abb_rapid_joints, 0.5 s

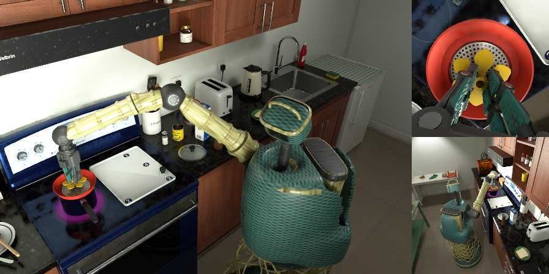R joints 134 9 11 65 -15 -71 123, 930 -256 169, 0 0 -100, -89 45 0, 21. Torso joints 562. Base. Camera 581 1020 1224, -16 -81 -57, -98 18 2
MoveAbsJ [133.9,9.2,11.2,64.7,-15.2,-70.8,123.4], vmax, fine, tool0;
g_MoveTo 20.7;
Set_torso [561.7];
Set_base [0.0,0.0,0.0];

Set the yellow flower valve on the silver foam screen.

MoveAbsJ [133.4,9.2,11.0,65.3,-15.1,-69.6,123.4], vmax, fine, tool0;
g_MoveTo 0.3;
